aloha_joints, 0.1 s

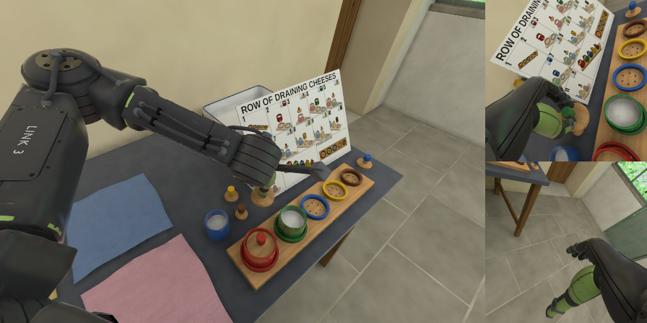R joints -44 40 92 114 87 -99 -26, 156 -569 190, 0 0 -100, 100 0 0, 96, tips 15 -12 123, 21 106 124, 4 106 125, -13 107 122, -28 104 102. L joints 103 31 -107 125 57 -85 108, 431 79 150, 0 0 -100, -99 -15 0, 15, tips 16 -32 124, 24 -61 125, 7 -62 125, -10 -43 56, -22 -42 51. Torso joints 403. Base. Head 18 45. Camera 98 23 575, 67 22 -71, 31 -95 0
[1.795, 0.534, -1.868, 2.185, 0.987, -1.477, 1.881, 0.15, 0.016, -0.032, 0.124, 0.024, -0.061, 0.125, 0.007, -0.062, 0.125, -0.010, -0.043, 0.056, -0.022, -0.042, 0.051, -0.774, 0.701, 1.602, 1.995, 1.518, -1.735, -0.451, 1.00, 0.015, -0.012, 0.123, 0.021, 0.106, 0.124, 0.004, 0.106, 0.125, -0.013, 0.107, 0.122, -0.028, 0.104, 0.102, 0.403, 0.000, 0.000, 0.000, 0.315, 0.784]

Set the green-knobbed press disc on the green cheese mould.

[1.767, 0.385, -1.844, 2.117, 1.003, -1.518, 1.951, 0.00, 0.016, -0.041, 0.121, 0.023, -0.057, 0.124, 0.006, -0.057, 0.123, -0.010, -0.043, 0.056, -0.021, -0.042, 0.051, -0.774, 0.700, 1.601, 1.996, 1.518, -1.735, -0.451, 1.00, 0.015, -0.012, 0.123, 0.021, 0.106, 0.124, 0.004, 0.106, 0.125, -0.013, 0.107, 0.122, -0.028, 0.104, 0.102, 0.404, 0.000, 0.000, 0.000, 0.314, 0.784]
